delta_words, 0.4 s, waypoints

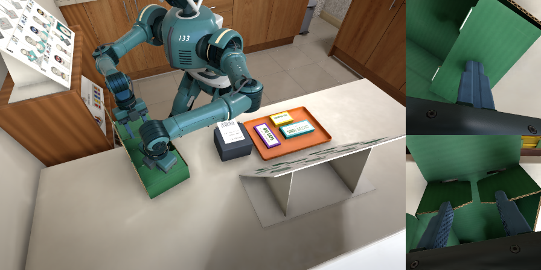R -272 635 539, 12 98 -18, 83 0 55, 55. L -167 614 368, -14 98 16, 76 21 -61, 0. Base. Camera 717, -3 78 63, 100 4 0

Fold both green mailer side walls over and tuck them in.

R down 11 away 1 tipaway 2 tipleft 1 open 1 L left 11 down 35 away 8 tipnear 16 cw 11 tipleft 6 open 1 B501500500
